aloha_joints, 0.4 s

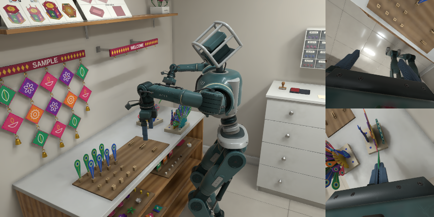R joints 88 89 -93 79 -59 73 -66, 429 -525 968, 31 42 -85, 77 -64 -4, 1. L joints -7 109 17 111 111 -91 25, 361 408 1081, 0 0 -100, 0 -100 0, 110. Torso joints 398. Base. Camera 100 1469 1632, 16 -91 -37, -99 -16 -3
[-0.130, 1.901, 0.292, 1.941, 1.932, -1.591, 0.445, 1.00, 1.528, 1.554, -1.617, 1.372, -1.037, 1.270, -1.155, 0.01, 0.398, 0.000, 0.000, 0.000]

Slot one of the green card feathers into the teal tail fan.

[-0.132, 1.903, 0.293, 1.940, 1.932, -1.590, 0.444, 1.00, 1.310, 1.380, -1.686, 0.955, -0.508, 1.257, -1.724, 0.00, 0.398, 0.000, 0.000, 0.000]
